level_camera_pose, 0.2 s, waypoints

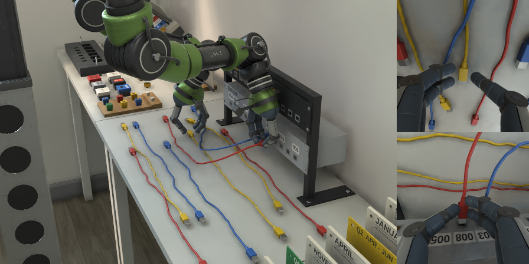R 147 628 1242, 2 99 17, -50 -14 85, 7, tips 0 -12 144, 12 11 146, -12 12 147. L -44 698 1476, 1 99 10, -95 5 -32, 22, tips 0 20 145, 12 -19 147, -12 -19 147. Base. Camera 1527, -1 43 90, 100 3 0
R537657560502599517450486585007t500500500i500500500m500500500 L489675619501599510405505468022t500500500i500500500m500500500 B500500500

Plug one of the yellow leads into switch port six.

R539657561502599517450486585000t500517492i500487494m500484493 L489678619500599510405504468022
